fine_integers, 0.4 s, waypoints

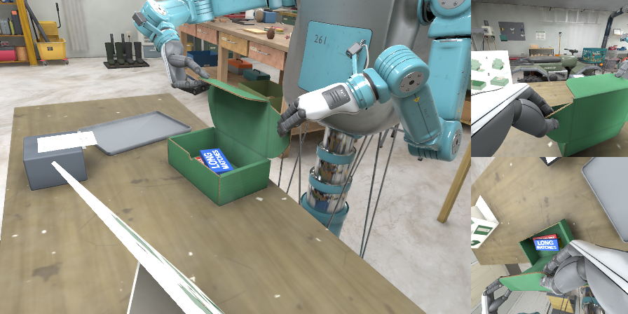R 490 -79 208, -28 96 -4, 13 0 -99, 0, tips 15 38 124, 22 50 125, 3 52 125. L 448 145 162, 5 -67 -74, -100 -2 -6, 0, tips 15 -40 124, 19 -52 125, 5 -52 125. Base. Camera 916 543 404, -58 -67 -46, -78 63 6
48976,-7932,20793,-15774,-3292,1276,0,1515,3829,12395,2165,4978,12519,277,5227,12526,44808,14501,16241,18075,-18199,7557,0,1500,-3954,12363,1886,-5193,12487,481,-5152,12502,0,0,0

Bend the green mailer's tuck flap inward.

49072,-7932,21963,-15904,-5439,-910,45,2044,6193,11385,1933,3919,12074,414,4385,12079,45038,14474,16237,18078,-18041,7320,0,1732,-5981,11494,1952,-3689,11810,493,-4507,12165,2,-1,-1
